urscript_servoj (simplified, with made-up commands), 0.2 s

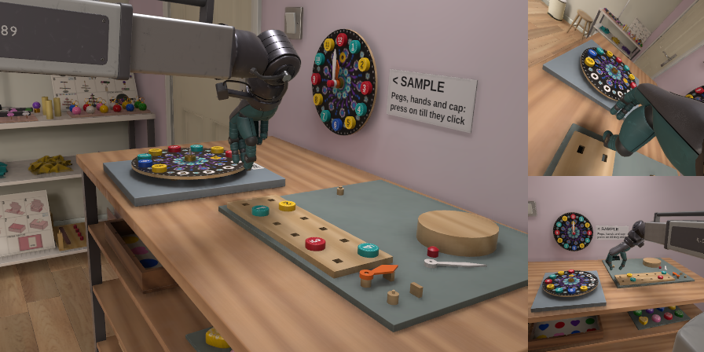R joints 1 84 138 38 -77 -84, 681 105 94, 2 2 -100, 24 97 3, 32, tips 16 23 121, 23 71 122, 6 69 121, -9 31 77, -18 32 69. Torso joints 705. Base. Camera 137 -738 350, 55 79 -27, 82 -57 2
servoj([0.0178, 1.4687, 0.138, 0.6692, -1.3399, -1.4704])
rq_move(169)
set_thumb([0.016, 0.023, 0.121])
set_index([0.023, 0.071, 0.122])
set_middle([0.006, 0.069, 0.121])
set_ring([-0.009, 0.031, 0.077])
set_little([-0.018, 0.032, 0.069])
set_torso([0.705])
set_base([0.000, 0.000, 0.0000])

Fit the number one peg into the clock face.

servoj([0.0977, 1.4578, 0.162, 0.6481, -1.5656, -1.7473])
rq_move(147)
set_thumb([0.015, 0.020, 0.122])
set_index([0.024, 0.074, 0.123])
set_middle([0.006, 0.074, 0.123])
set_ring([-0.009, 0.031, 0.078])
set_little([-0.018, 0.032, 0.071])
